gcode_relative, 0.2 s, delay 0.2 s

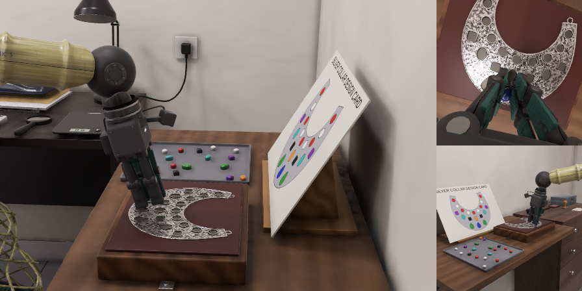R 785 -380 927, 25 4 -97, 19 -98 0, 16. Base. Camera 1123 -1292 1380, -21 91 -35, 97 23 1

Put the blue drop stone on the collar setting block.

G91 G1 X0.1 Y0.8 Z-2.5 A0.0 B0.0 C0.0 S8.9
